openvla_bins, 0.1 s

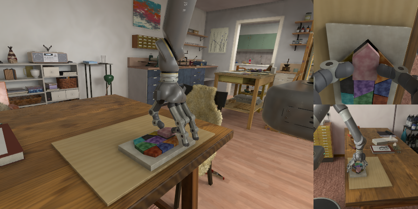R 40 92 625, -1 97 25, 73 17 -66, 37, tips 0 -32 158, 30 97 175, 0 28 160, -30 98 175. Camera 1070, 4 -96 -27

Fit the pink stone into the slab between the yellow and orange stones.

128 131 129 128 128 128 36 128 128 128 128 128 128 128 128 128 128 128 128
